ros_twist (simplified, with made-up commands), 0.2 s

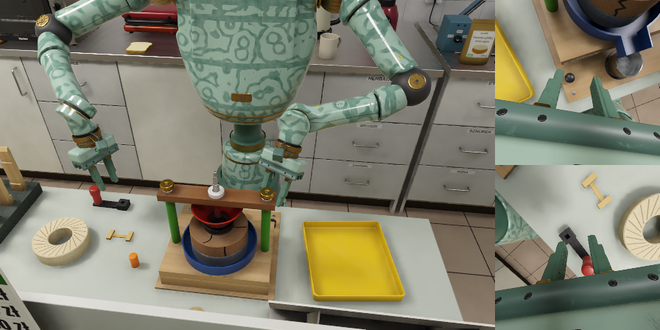R 372 -336 119, 10 19 -98, 89 -45 1, 32. L 368 108 105, 41 -24 -88, -51 -86 0, 41. Base. Camera 1104 135 790, -78 -10 -62, -12 99 0

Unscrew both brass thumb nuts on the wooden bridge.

right_twist: {linear: {x: 0.085, y: 0.142, z: 0.154}, angular: {x: -0.13, y: 0.10, z: -1.48}}
right_gripper: {position: 0.041}
left_twist: {linear: {x: 0.056, y: -0.012, z: 0.109}, angular: {x: 0.16, y: 0.14, z: -1.68}}
left_gripper: {position: 0.041}
cmd_vel: {linear: {x: 0.000, y: 0.000}, angular: {z: 0.00}}
